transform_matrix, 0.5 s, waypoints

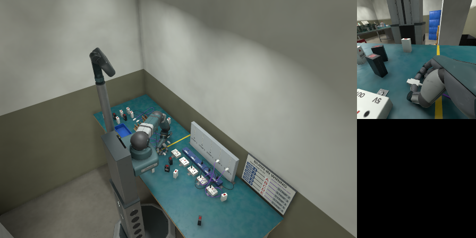R 343 214 -2, 0 -70 -71, -100 0 0, 6, tips 18 29 107, 19 56 108, 6 44 67. Base. Camera -353 -1048 1617, 42 64 -65, 84 -55 1
matrix: 0.002 -1.000 -0.002 0.343 -0.710 0.000 -0.704 0.214 0.704 0.003 -0.710 -0.002; gripper: 0.006; thumb: 0.018 0.029 0.107; index: 0.019 0.056 0.108; middle: 0.006 0.044 0.067
base: 0.000 0.000 0.000

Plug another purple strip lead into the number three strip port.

matrix: -0.024 -0.999 -0.030 0.333 -0.643 0.038 -0.765 0.205 0.766 0.001 -0.643 -0.004; gripper: 0.000; thumb: 0.018 0.032 0.105; index: 0.020 0.051 0.106; middle: 0.006 0.044 0.065
